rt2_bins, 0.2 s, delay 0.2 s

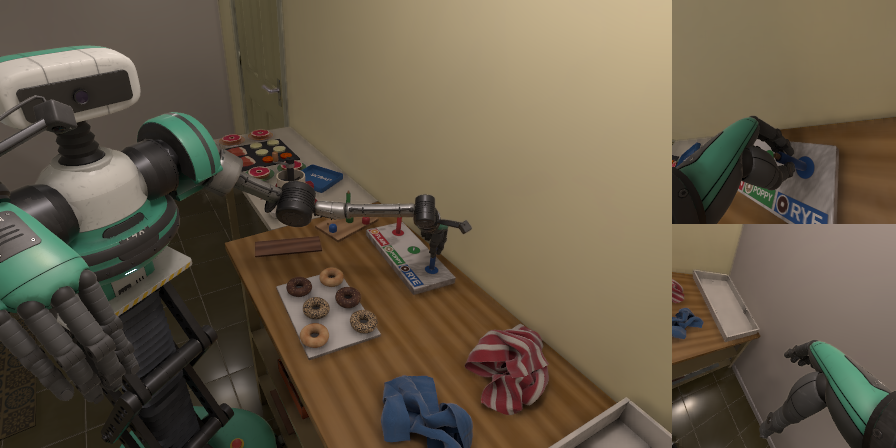R 448 -262 537, 0 0 -100, 100 0 0, 96, tips 15 -12 123, 21 106 124, 4 106 125, -13 107 122, -28 104 102. L 512 626 94, -1 2 -100, 2 -100 -2, 9, tips 16 -35 124, 24 -58 126, 6 -61 125, -10 -42 59, -22 -41 53. Base. Camera 785 -367 841, -44 71 -55, 85 53 0

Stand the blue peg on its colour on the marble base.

0 128 128 128 128 128 128 0 128 128 128 128 128 128 128 128 128 128 128 128 128 128 128 128 128 128 128 128 118 255 128 125 127 128 129 128 128 128 128 128 128 128 127 127 127 128 128 128
